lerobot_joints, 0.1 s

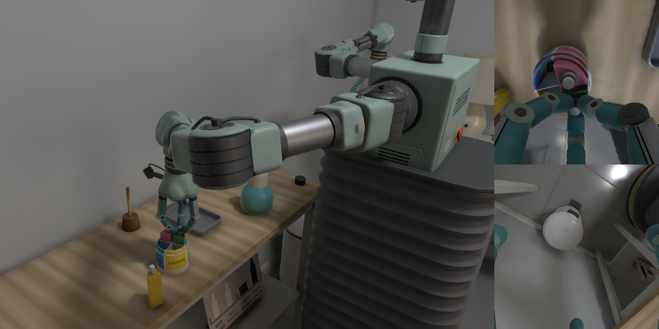R joints 87 9 77 104 42 132 -71, 326 -560 229, 1 0 -100, 0 100 0, 142, tips 0 -82 147, 71 41 147, -71 41 147. L joints 90 76 -103 113 -124 93 -45, 395 425 107, 0 1 -100, 58 -81 0, 7, tips 0 9 146, 11 -6 146, -10 -7 146. Torso joints 368. Base. Camera -203 1010 657, 52 -74 -42, -81 -59 4
{"right_j1.pos": 86.7, "right_j2.pos": 8.7, "right_j3.pos": 76.7, "right_j4.pos": 104.3, "right_j5.pos": 42.2, "right_j6.pos": 131.6, "right_j7.pos": -70.6, "right_grip.pos": 100, "right_thumb_x.pos": 0.0, "right_thumb_y.pos": -81.8, "right_thumb_z.pos": 146.7, "right_index_x.pos": 70.7, "right_index_y.pos": 40.8, "right_index_z.pos": 146.7, "right_middle_x.pos": -70.7, "right_middle_y.pos": 40.8, "right_middle_z.pos": 146.7, "left_j1.pos": 89.8, "left_j2.pos": 76.1, "left_j3.pos": -102.7, "left_j4.pos": 113.0, "left_j5.pos": -123.7, "left_j6.pos": 93.3, "left_j7.pos": -44.8, "left_grip.pos": 5, "left_thumb_x.pos": 0.0, "left_thumb_y.pos": 9.4, "left_thumb_z.pos": 145.8, "left_index_x.pos": 10.5, "left_index_y.pos": -6.5, "left_index_z.pos": 146.3, "left_middle_x.pos": -10.3, "left_middle_y.pos": -6.8, "left_middle_z.pos": 145.9, "t1.pos": 367.8, "forward.pos": 0.0, "left.pos": 0.0, "turn_left.pos": 0.0}

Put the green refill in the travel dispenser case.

{"right_j1.pos": 86.7, "right_j2.pos": 8.7, "right_j3.pos": 76.7, "right_j4.pos": 104.3, "right_j5.pos": 42.3, "right_j6.pos": 131.6, "right_j7.pos": -70.6, "right_grip.pos": 100, "right_thumb_x.pos": 0.0, "right_thumb_y.pos": -81.8, "right_thumb_z.pos": 146.7, "right_index_x.pos": 70.7, "right_index_y.pos": 40.8, "right_index_z.pos": 146.8, "right_middle_x.pos": -70.7, "right_middle_y.pos": 40.8, "right_middle_z.pos": 146.8, "left_j1.pos": 89.7, "left_j2.pos": 76.1, "left_j3.pos": -102.8, "left_j4.pos": 112.9, "left_j5.pos": -123.7, "left_j6.pos": 93.1, "left_j7.pos": -44.9, "left_grip.pos": 4, "left_thumb_x.pos": 0.0, "left_thumb_y.pos": 10.4, "left_thumb_z.pos": 145.8, "left_index_x.pos": 11.5, "left_index_y.pos": -6.5, "left_index_z.pos": 146.3, "left_middle_x.pos": -11.3, "left_middle_y.pos": -6.8, "left_middle_z.pos": 145.9, "t1.pos": 367.8, "forward.pos": 0.0, "left.pos": 0.1, "turn_left.pos": 0.0}
